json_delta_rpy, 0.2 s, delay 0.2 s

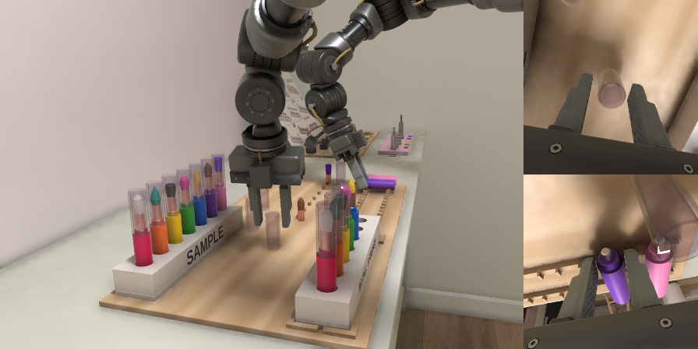R 388 -423 34, -42 7 -91, -17 -99 0, 27. L 546 -67 64, -2 -21 -98, -100 9 0, 36. Base. Camera 424 650 315, 18 -95 -24, -98 -18 -4

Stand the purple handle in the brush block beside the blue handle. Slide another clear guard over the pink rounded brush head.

{"right": {"position": {"x": 0.3, "y": -0.2, "z": 3.8}, "grip": 0.14}, "left": {"position": {"x": -0.4, "y": -0.1, "z": 1.4}, "grip": 0.19}}
